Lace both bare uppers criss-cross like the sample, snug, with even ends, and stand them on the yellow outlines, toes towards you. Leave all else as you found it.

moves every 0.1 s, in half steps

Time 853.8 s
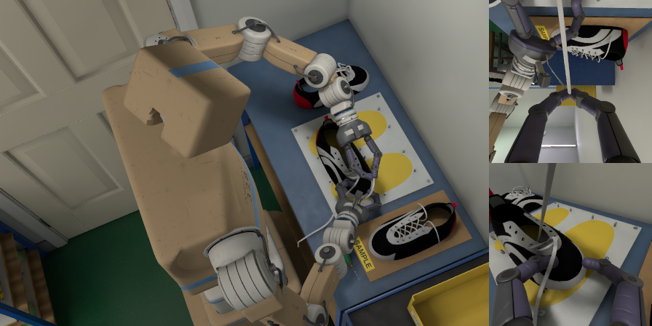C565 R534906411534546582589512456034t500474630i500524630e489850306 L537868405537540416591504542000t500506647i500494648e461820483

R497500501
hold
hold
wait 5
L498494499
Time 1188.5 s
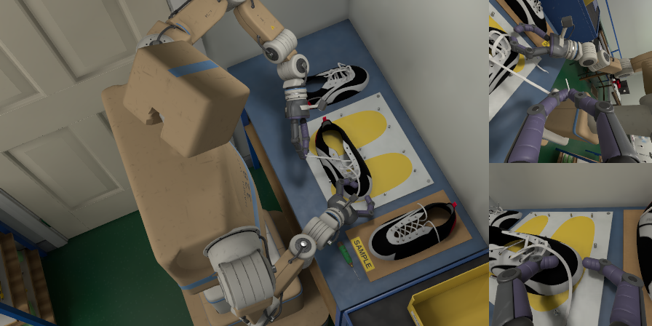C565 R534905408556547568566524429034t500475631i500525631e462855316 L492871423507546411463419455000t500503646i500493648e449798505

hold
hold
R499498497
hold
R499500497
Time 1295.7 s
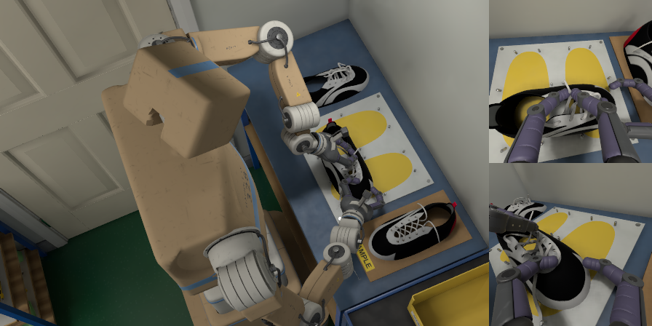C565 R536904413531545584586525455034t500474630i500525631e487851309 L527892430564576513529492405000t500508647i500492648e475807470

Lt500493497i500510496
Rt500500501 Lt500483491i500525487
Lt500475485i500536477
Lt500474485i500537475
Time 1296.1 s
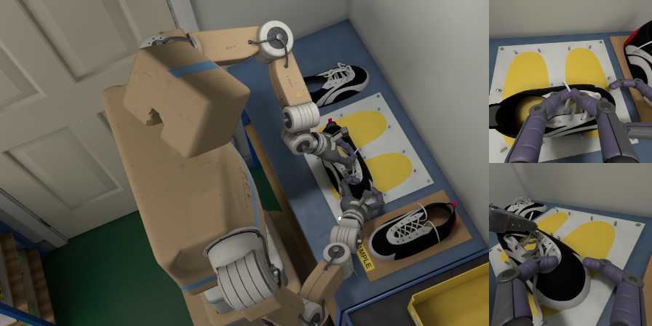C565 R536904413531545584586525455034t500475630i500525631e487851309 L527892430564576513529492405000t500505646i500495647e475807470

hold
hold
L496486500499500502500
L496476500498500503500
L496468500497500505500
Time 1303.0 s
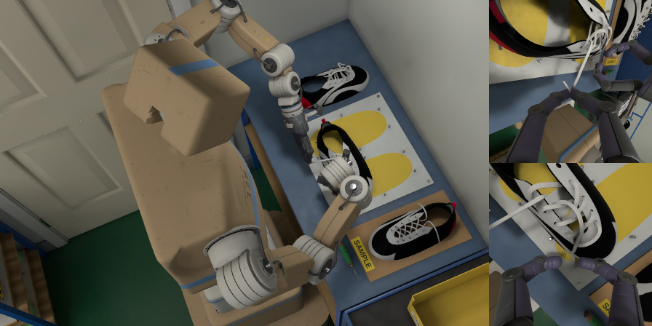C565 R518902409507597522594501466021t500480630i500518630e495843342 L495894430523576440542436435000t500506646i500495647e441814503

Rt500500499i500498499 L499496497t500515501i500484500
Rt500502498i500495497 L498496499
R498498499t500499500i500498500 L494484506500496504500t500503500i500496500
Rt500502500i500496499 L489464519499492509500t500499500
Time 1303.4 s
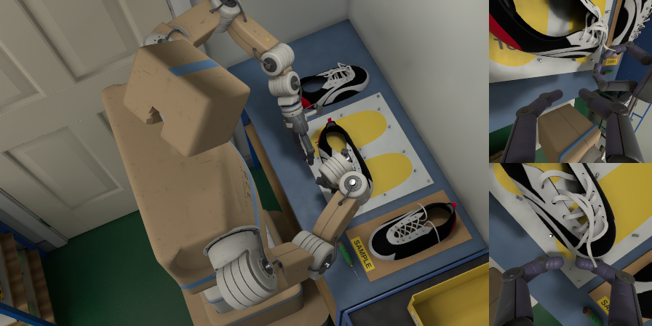C565 R517903408506599516595499468016t500482629i500515629e495842343 L495894430522577440543437435024t500521646i500480646e441813503

Rt500501501i500502501 L488450528502484515500
Rt500501501i500503501 L489448529508474521500
Ri500503501 L503452523514458530500
L519464511523440540500
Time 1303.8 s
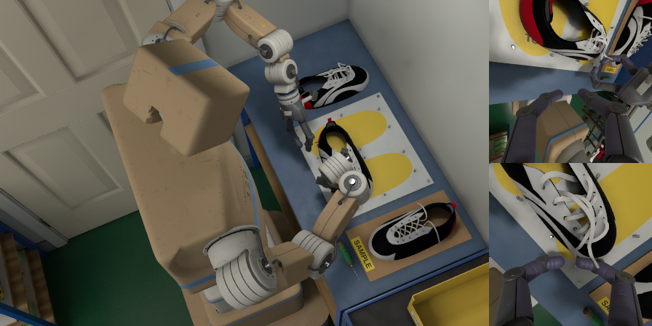C565 R517903408506599516595499468016t500483630i500516630e495842343 L493884437521583448564448443023t500520646i500480646e440807507

L534474502530424547500
L544480497537412551500
L544484494537420546500e636450405
L535488493531434538500e614438406
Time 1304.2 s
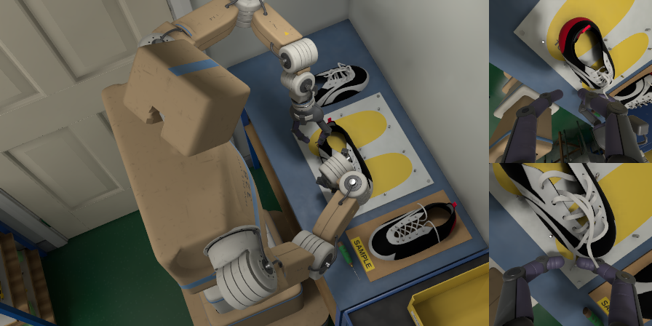C565 R517903408506599516595499468016t500483630i500516630e495842343 L501880438512597479597484482022t500520646i500481646e462800494

R497496498 L523492497522456525500e578446426
L510494499512478512500
hold
hold
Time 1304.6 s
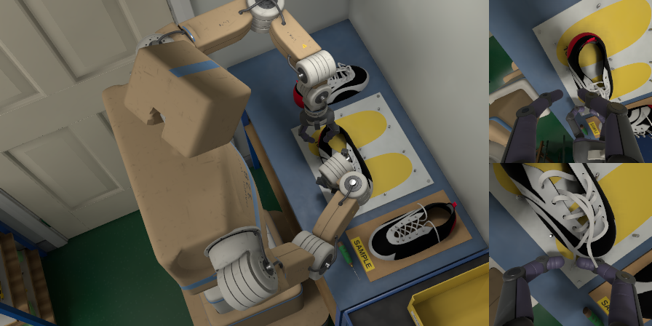C565 R517903408506598516595499468016t500483630i500516630e495842343 L504880438504599490600496501022t500520646i500481646e472793484

hold
hold
L499498495
R499496495 L499498495
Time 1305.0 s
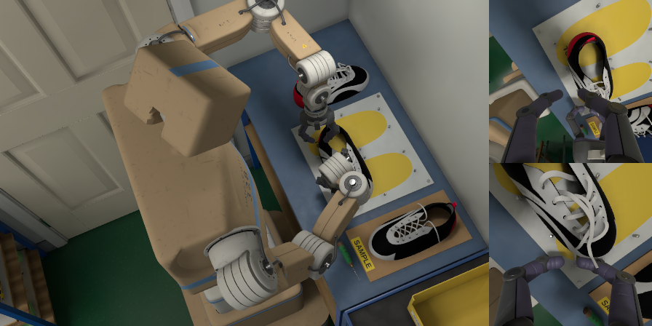C565 R517903408506599516595499468016t500483630i500516630e495842343 L504880438504599490600496501022t500520646i500481646e472793484

hold
hold
hold
R499498497514506492500 L498502503485510491500t500498499i500502499
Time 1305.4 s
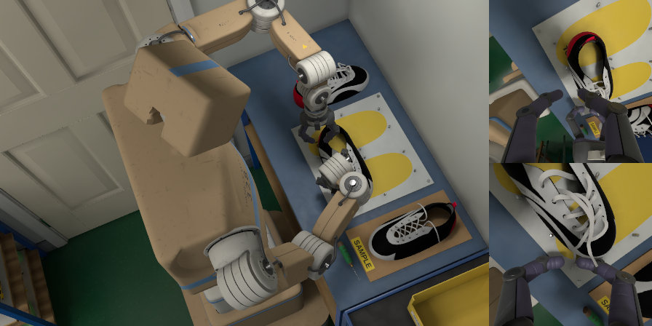C565 R517903408507598517595499468016t500483630i500516630e495842343 L504880437504599489600496500022t500519646i500481646e472793484

R502496497527514483500e496532418 L498508508469520478500t500493497i500509497
R499496497538520476500 L496512514458526472500t500497499i500503499
R497494501545522476500 L497512517454528467500t500493498i500510497
R493496500548520475500 L498510515459524471500t500504502i500496502
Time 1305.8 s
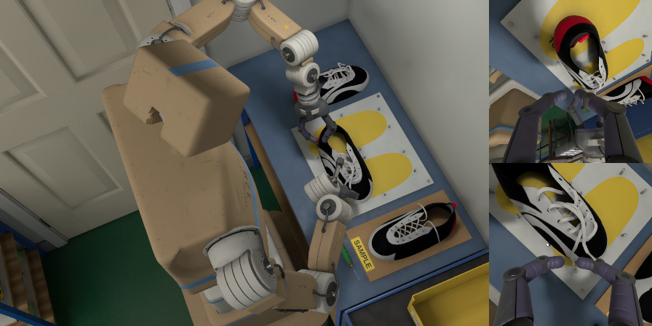C565 R518902409526588539588494454017t500483630i500516630e497847323 L504882440518590460596475487009t500513644i500488644e456799500

R494498499545520476500 L500508512470518477500
R500500493539516479500 L500504507481512486500t500505502
R504498490527512486500
R503496495515506491500 L498498499
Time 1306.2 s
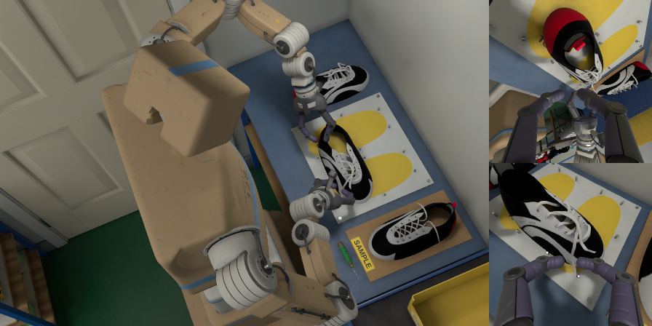C565 R518902409540575553583495444017t500483630i500516630e506842313 L505883441521583449592466483019t500518646i500482646e447803504

hold
hold
hold
R502506504507510500500
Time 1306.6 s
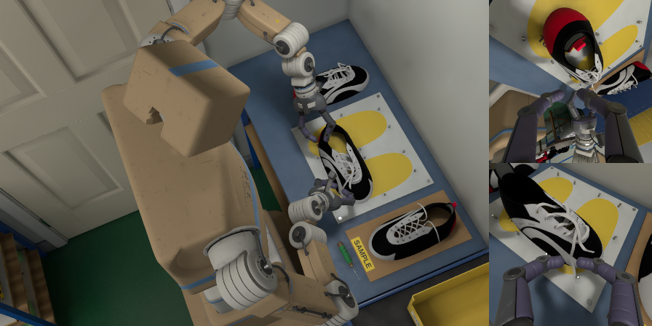C565 R518902409543572555582495443017t500483630i500516630e506842313 L505883441521583448593466483020t500518646i500482646e447803504

R506514509513518498500
R508516510511516497500e489508526
R509512508505510499500
R507506507
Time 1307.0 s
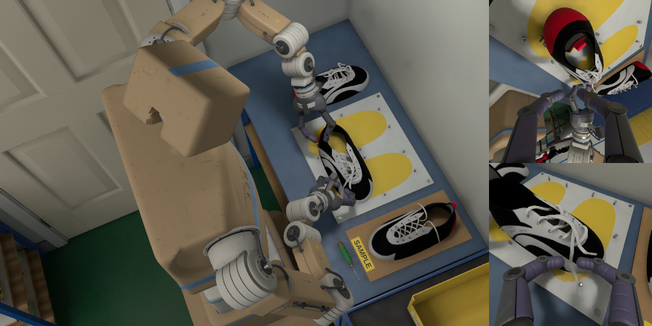C565 R520906411549568554576498435017t500483630i500516630e504843317 L504883441521583448593466483020t500518646i500482646e447803504

R503504502
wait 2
R498496499
Rt500506500i500495501
hold
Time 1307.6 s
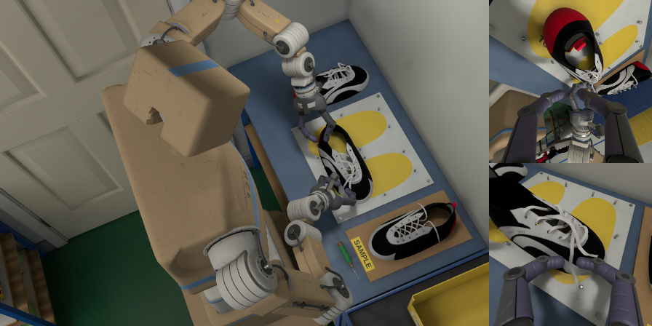C565 R521906412549568554576498435015t500484630i500516631e504844318 L504883441521583449593466483020t500518646i500482646e447803505

Ri500495500
Rt500504500i500494500
Ri500494500
Rt500503500i500495500
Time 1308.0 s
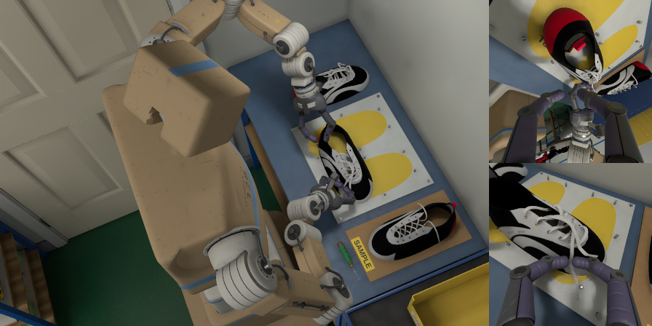C565 R521906412549568554576498435002t500491630i500509631e504844318 L504883441521583449593466483020t500518646i500482646e447803505

Rt500504500i500495500
Rt500504499i500494499
Rt500505499i500494499
Rt500501499i500498498
Rt500503497i500494496
Rt500506496i500491494
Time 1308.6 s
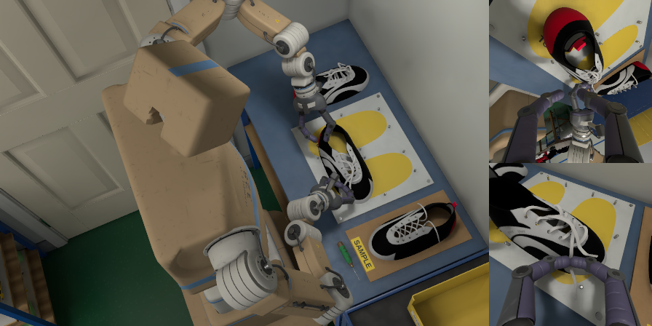C565 R521906412549568554576498435000t500492631i500506632e504844318 L504883441521583449593466483020t500518646i500482646e447803505

Rt500507495i500489493
Rt500507496
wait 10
R494490491
R489482484499498502500
R493474481501496505500
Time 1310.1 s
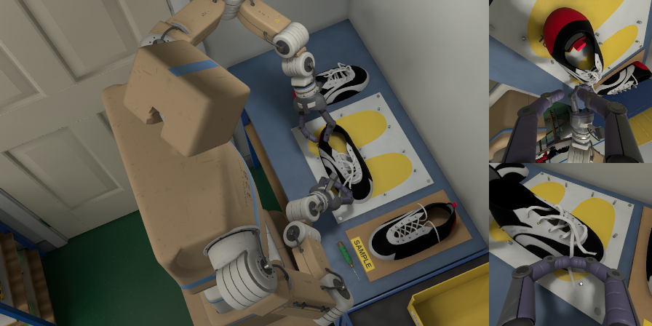C565 R520905410548569554576498435000t500493631i500506632e504843317 L504883441521583448593466483020t500518646i500482646e447803505

R502468482505496508500
R515462483510496511500
R527456486515496514500
R536454494518496516500
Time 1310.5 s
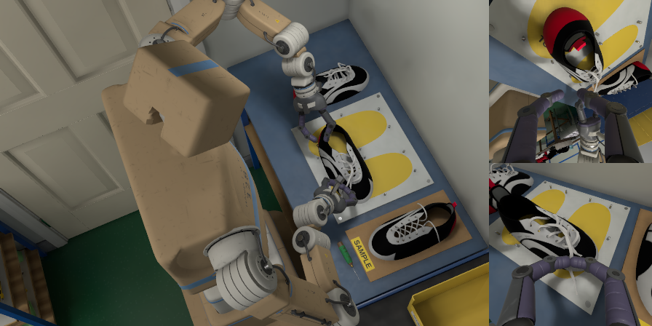C565 R522898408542568560578508437000t500493631i500506632e507841308 L504883441521583448593466483020t500518646i500482646e447803505

R540456503518494516500
R542460516517492515500e510488483
R542464528517490515500e500500500
R537470535516490512500e495506516
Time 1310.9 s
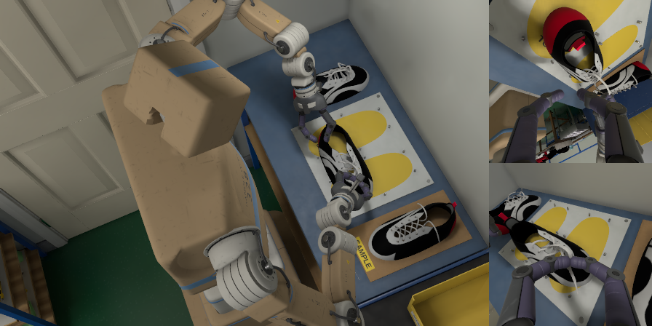C565 R531890411531564570579523443000t500493631i500506632e509839303 L505883441521583449593466483020t500518646i500482646e447803504

R532470543514490511500e496510530
R525474551513488510500e493510545
R519478554512488512500e494508555
R512482557510490511500e501500559
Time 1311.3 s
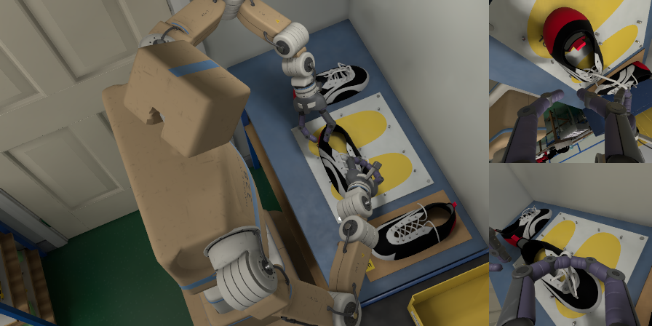C565 R536885420522560577580534451000t500493631i500506632e508841311 L505883441521583449593466483020t500518646i500482646e447803505

R504484554509492508500e502498558
R498488553507492504500e498498557
R492490551505494503500e494498555
R489492545505496503500
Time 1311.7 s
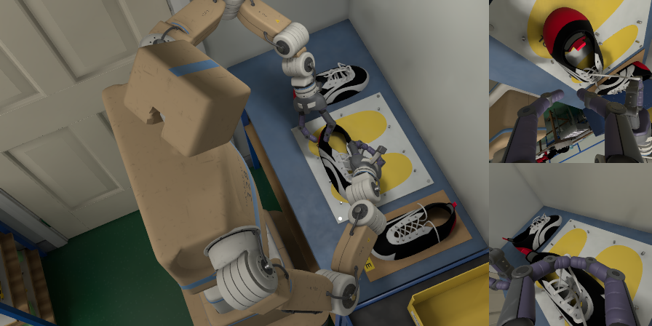C565 R537883433513556582581541459000t500493631i500506632e507841322 L505883441521583449593466483020t500518646i500482646e447803505

R488494535503498502500
R491496518
R496498507
R499498497500500500500
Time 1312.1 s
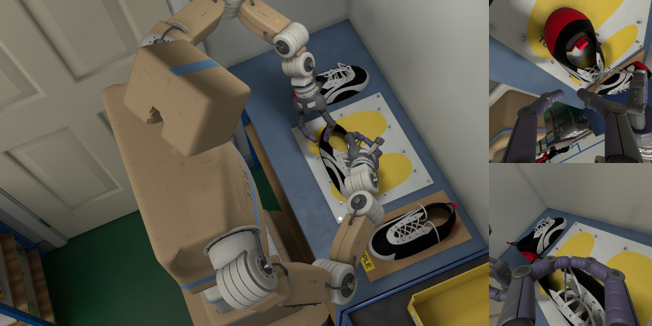C565 R536882438512555583581542460000t500493631i500506632e507841327 L504883441521583448593466483020t500518646i500482646e447803505

hold
hold
hold
hold
R501496498511508505500
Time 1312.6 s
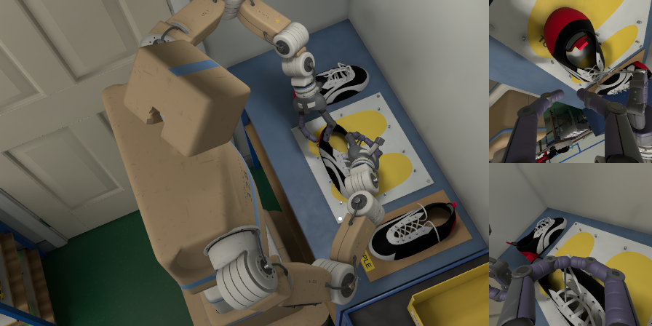C565 R536882438512554583581543460000t500493631i500506632e507840327 L504883441521583448593466483020t500518646i500482646e447803505

R503494495523518509500
R504494493530526512500
R507494493535530512500
R506496494538530511500
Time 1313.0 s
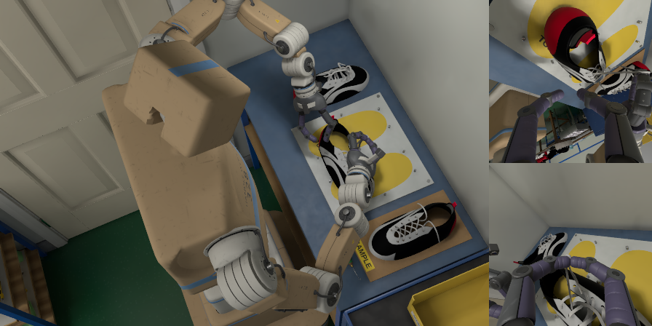C565 R538881438524537590569559457000t500493631i500506632e498846324 L504883441521583449593466483020t500518646i500482646e447803505

R504498493536530510500
R499502495537528509500
R497506493537528509500
R494510494535526505500
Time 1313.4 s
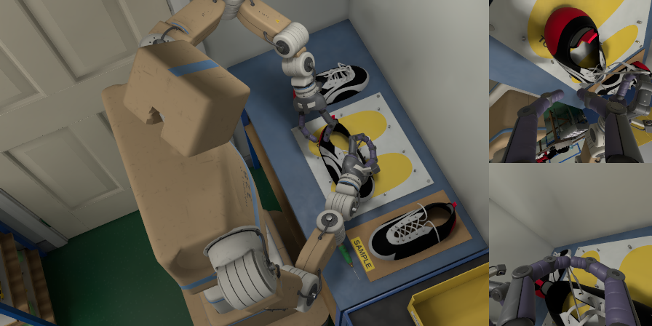C565 R538882437538518591558571461000t500493631i500506632e486851326 L504883441521583449593466483020t500518646i500482646e447803505

R491510492533524504500
R491510492525516501500
R493506493516510500500
R495502497507504500500
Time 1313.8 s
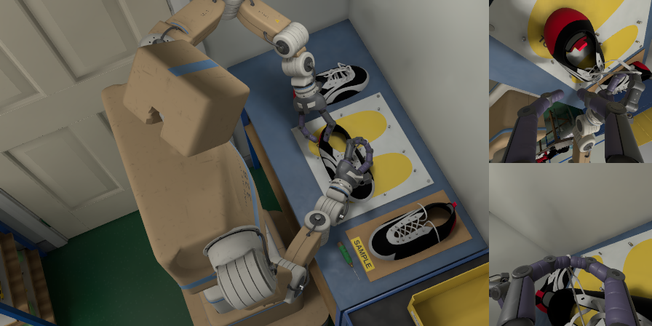C565 R537884436549502587553579468000t500493631i500506632e479852331 L504883441521583448593466483020t500518646i500482646e447803504

R497498498
hold
hold
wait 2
R497502498506498506500
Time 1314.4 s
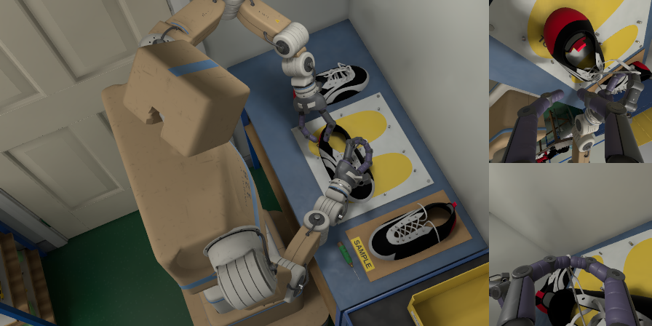C565 R537884436549502587553579468000t500493631i500506632e478852332 L504883441521583448593466483020t500518646i500482646e447803504

R496506500510498511500
R497506501507498511500
R497504501505498508500
hold
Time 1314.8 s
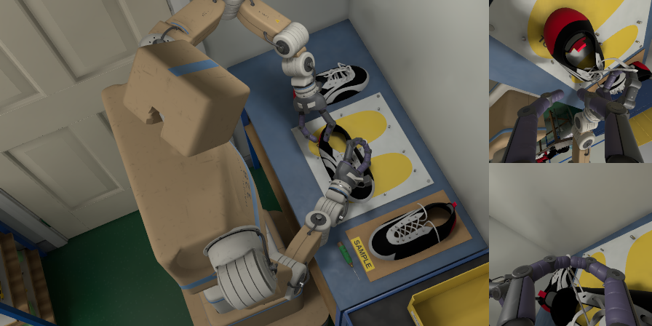C565 R536885437548501588548584473000t500493631i500506632e479851333 L504883441521583448593466483020t500518646i500482646e447803504

hold
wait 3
R498498496
R497500498
R495502497502498501500
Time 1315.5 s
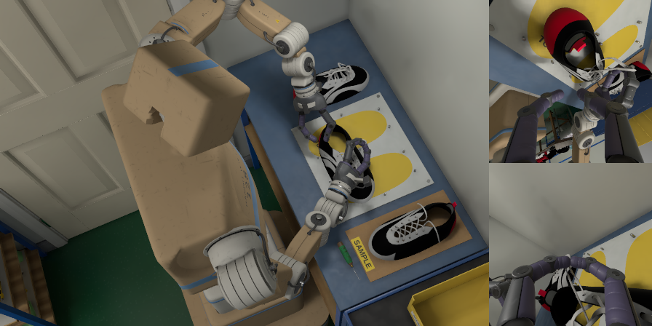C565 R536886437548501588548584474000t500493631i500506632e479851334 L504883441521583448593466483020t500518646i500482646e447803504

R495500497
R494502494
R495502492
R494502491
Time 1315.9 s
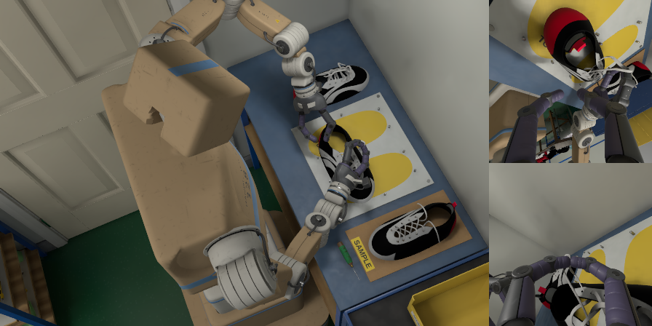C565 R535887436547500588548584475000t500493631i500506632e479851334 L504883441521583448593466483020t500518646i500482646e447803504

R495502492
hold
R498498496
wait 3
R501496494
